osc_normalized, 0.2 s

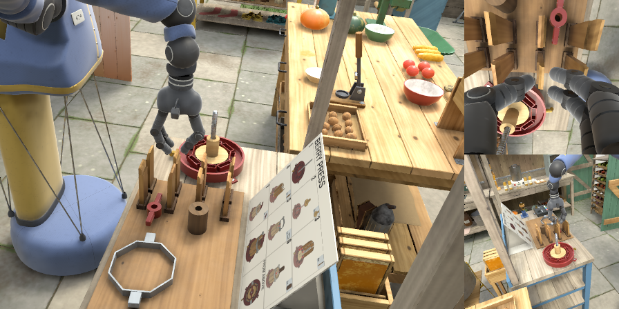R 589 -574 1027, -2 0 -100, -100 4 2, 20, tips 0 -22 177, 15 20 178, -15 20 178. Base. Camera 729 -1518 1689, 1 82 -58, 99 6 10

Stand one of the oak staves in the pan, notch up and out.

[0.000, -0.004, -0.086, 0.000, 0.000, 0.000, 0.73, 0.000, 0.000, 0.000, 0.000, 0.000, 0.000, 0.000, 0.000, 0.000, 0.000, 0.000, 0.000]
